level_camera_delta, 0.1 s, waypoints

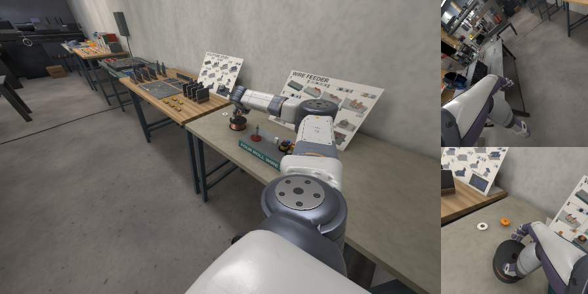R 93 435 808, -19 94 27, 57 -11 81, 60, tips 15 9 124, 24 84 126, 6 84 125, -10 40 66, -21 39 60. L -591 -69 -114, 0 100 0, 81 0 -58, 96, tips 15 12 123, 21 -106 124, 4 -106 125, -13 -107 122, -28 -104 102. Base. Head -55 40. Camera 505, 0 64 77, 100 0 0

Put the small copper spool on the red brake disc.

R500499499499500500529t499480498i500523494m500516497r499505516l500499507 B500500500 E504497
